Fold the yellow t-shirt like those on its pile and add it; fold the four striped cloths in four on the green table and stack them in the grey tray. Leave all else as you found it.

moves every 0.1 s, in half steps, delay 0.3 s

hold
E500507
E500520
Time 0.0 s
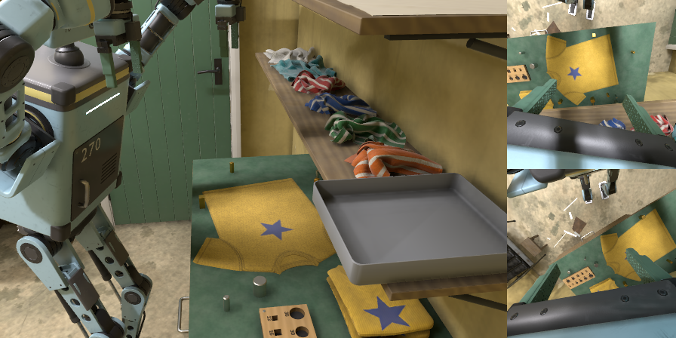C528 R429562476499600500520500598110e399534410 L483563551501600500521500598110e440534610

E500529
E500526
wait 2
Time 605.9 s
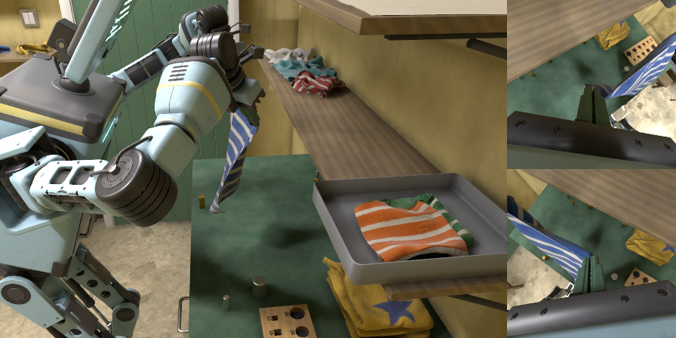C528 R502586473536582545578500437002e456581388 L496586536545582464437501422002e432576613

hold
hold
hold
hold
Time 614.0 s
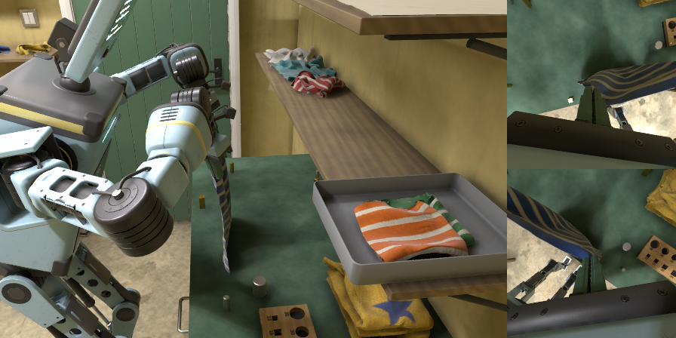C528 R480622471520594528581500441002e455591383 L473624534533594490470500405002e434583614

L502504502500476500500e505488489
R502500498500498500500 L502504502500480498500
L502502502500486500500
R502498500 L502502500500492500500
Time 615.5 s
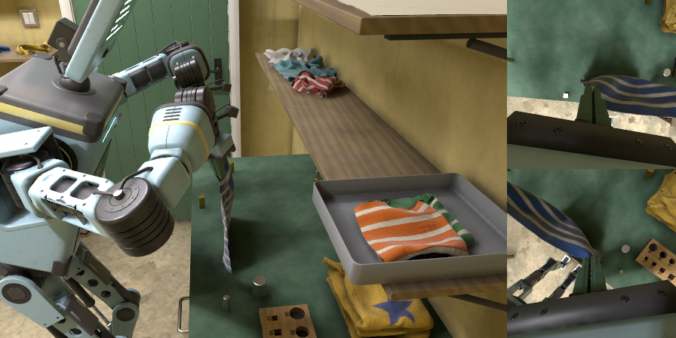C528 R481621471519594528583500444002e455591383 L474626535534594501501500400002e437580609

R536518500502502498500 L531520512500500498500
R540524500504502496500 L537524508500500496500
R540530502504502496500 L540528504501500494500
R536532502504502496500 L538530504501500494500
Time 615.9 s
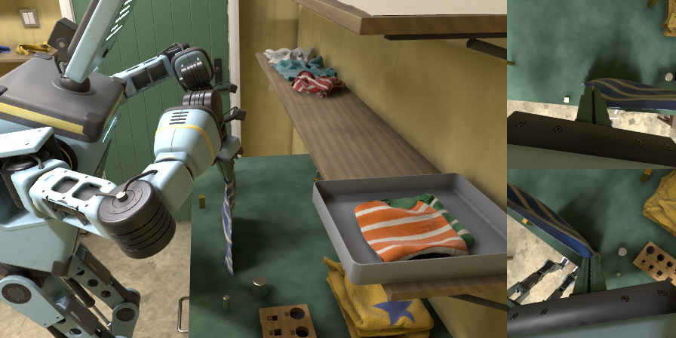C528 R486623471520594528582500443002e455593384 L479628538534594501502500400002e437582610

R536532504504502496500 L536532506501500494500
R534532504504502496500 L534534506499500494500
R534534504504500496500 L532534506
R534536504502500496500e502512500 L532536506500500496500
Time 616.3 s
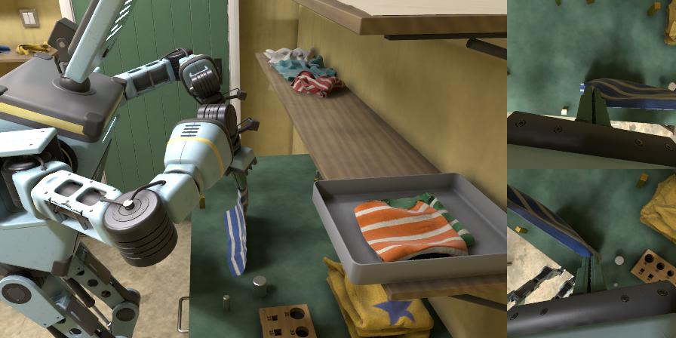C528 R495630472522592531582500442002e456597384 L488634539538593501502501400002e438586610

R532538502502502496500 L532536504e507512495
R532536502 L530536503500500496500
R532536504504502498500 L532534504501500494500
R530538503504502498500 L532538506
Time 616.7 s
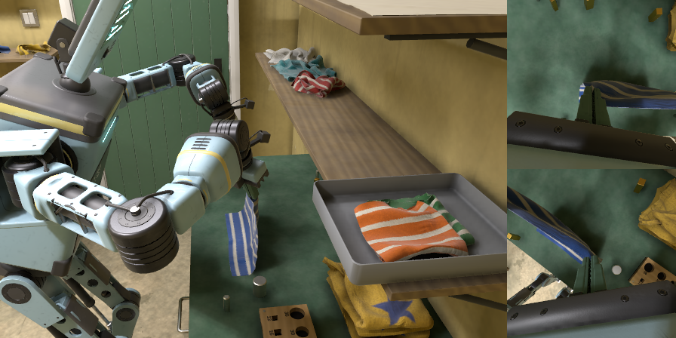C528 R502638473524591534581500442002e457601385 L495642540541591501502500400002e440591609

R532536502502502496500 L532538506500500496500
R532534502502500496500 L530536503
R532534504502500498500 L532536504500498496500
R534536504502502498500 L534534506500498496500
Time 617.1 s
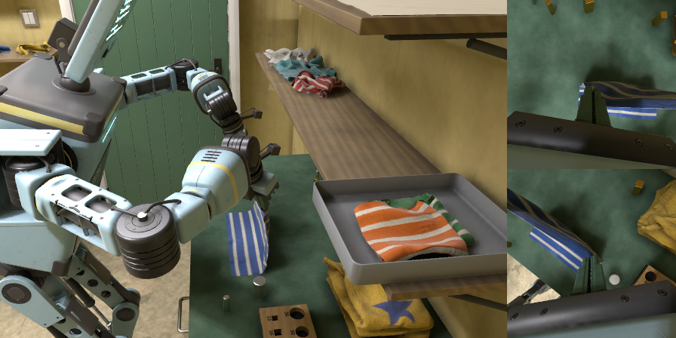C528 R509646473526590536581500441002e458605386 L502650541543590501502500400002e441595608

R534536502504502496500 L532536506500500496500
R534534502 L532534506500500496500
R534534504502502496500 L532534504500500496500
R532536504502502496500 L534534504500500496500
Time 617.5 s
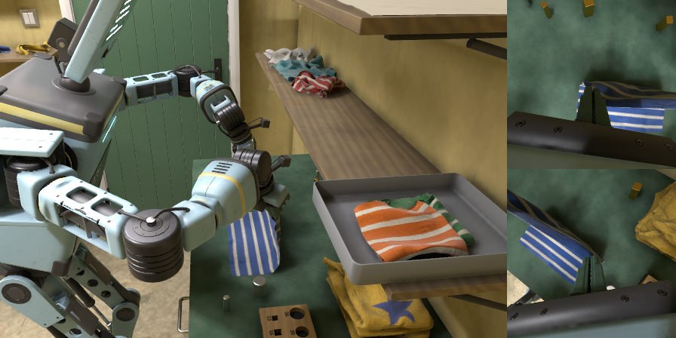C528 R517654474528588538580500440002e459609389 L509658541546589501502500400002e443600606

R532536502504502496500 L532538504501500494500e507516489
R532536502504502496500 L530536505499500494500
R532536502504502496500 L530536505499500494500
R532536504504502496500 L532534506501500494500
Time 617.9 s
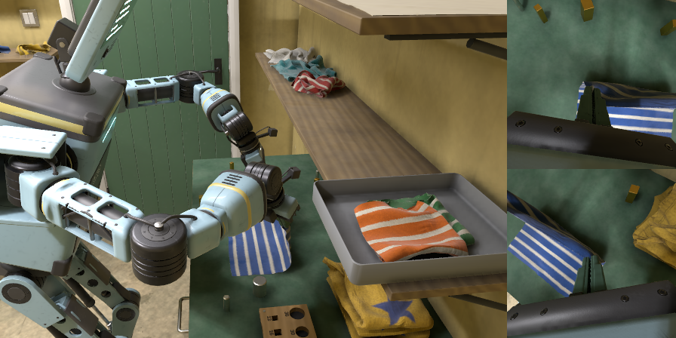C528 R524662475530587540580500440002e460614391 L516665542548588501502500400002e445604603

R536530504505502494500 L536530506501500492500
R540524502507502495500 L538524506501498492500
R538516502507504495500 L538516504501498492500
R534512502505504494500 L534510504501500494500
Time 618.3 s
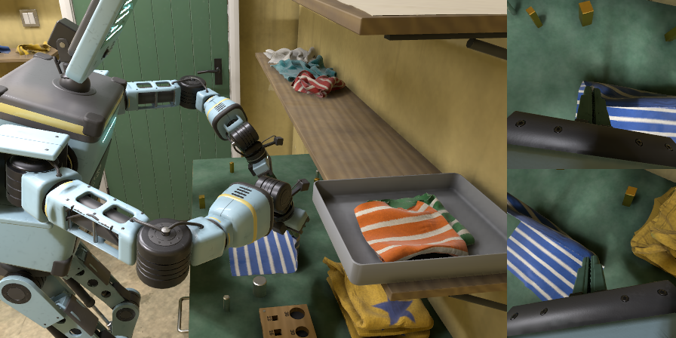C528 R531670476532584543579500439002e461619395 L523673543552585501502500400002e446609601

R526506501502502496500 L526504505500500496500
R518502500502500498500 L518502504500500496500
R510500499
hold
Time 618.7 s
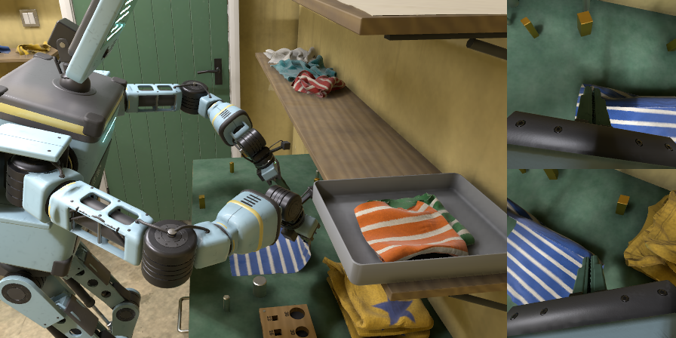C528 R539674476536581546578500438002e462622399 L531676544556583501502500400002e448612597

hold
hold
R494498499 L496498502500498502500
R486498498 L490496499500498504500
R478498498498500502500 L480496498500498504500
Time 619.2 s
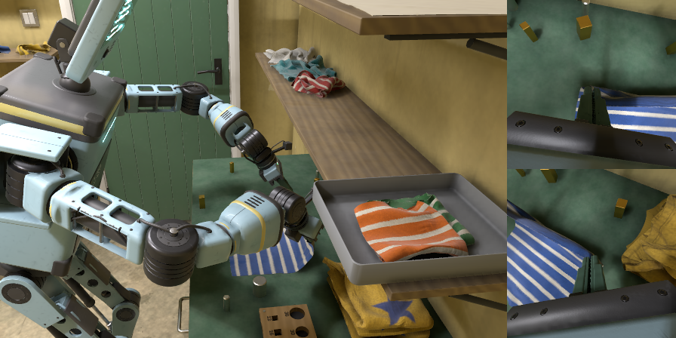C528 R540674476537581546578500438002e463623400 L532677544558582501502500400002e448613597

R470498497496498502500 L472496497499498506500
R462498496496498504500e492486479 L466494496499496508500e497486508
R454500497496498504500 L460496496499496510500
R452500497494494503500 L458498495501496510500
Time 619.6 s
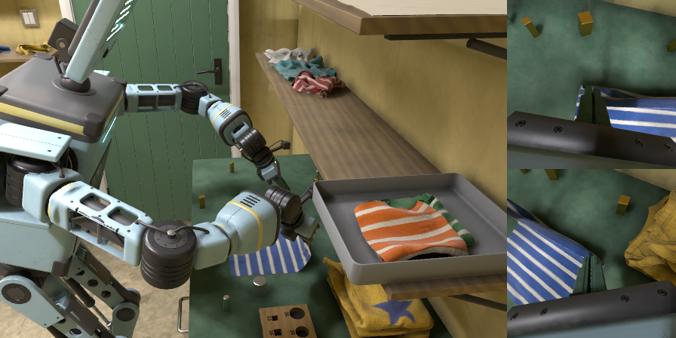C528 R537674476536581546578500438002e462622398 L529676544555583502503500400002e448612597

R452506497493492505500 L456502495501494512500
R454504497493492505500 L454502495499494510500
R452508497493490505500 L452506497499494510500
R452512495493490505500 L454510497499494512500
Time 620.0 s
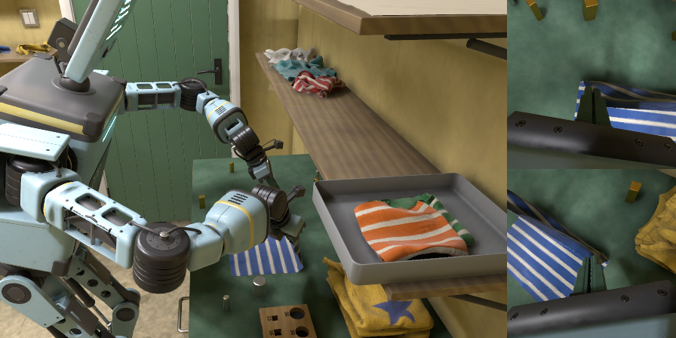C528 R527674475533584543581499441002e460620394 L521675543549587503506500400002e447610600

R452514495493490507500 L454510495499494512500
R454516495491488505500 L454512495499494510500e497498506
R454518497491486505500 L456514495499494508500
R456520497493486505500 L458516497499494508500
